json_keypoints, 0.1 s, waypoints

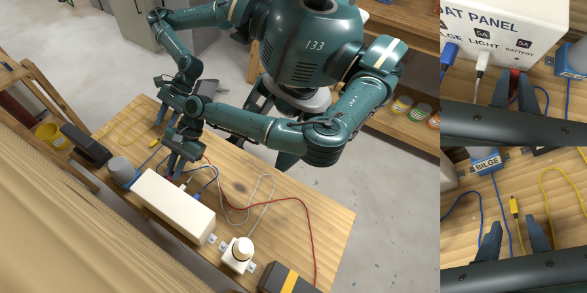R 470 -206 55, 72 2 -69, 2 -100 -1, 36. L 570 -49 66, 67 9 -73, 14 -99 0, 14. Camera 690 223 658, -40 -33 -85, -66 75 2
{"right": {"points": [382.8, -209.2, 137.9, 469.2, -178.6, 55.5, 470.4, -234.3, 54.9]}, "left": {"points": [489.1, -60.2, 154.0, 572.1, -66.0, 65.9, 567.6, -32.6, 65.8]}}

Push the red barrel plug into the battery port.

{"right": {"points": [382.6, -209.7, 138.0, 468.9, -179.0, 55.7, 470.1, -234.8, 55.1]}, "left": {"points": [494.0, -59.6, 158.7, 572.6, -59.3, 67.5, 569.8, -39.5, 67.3]}}
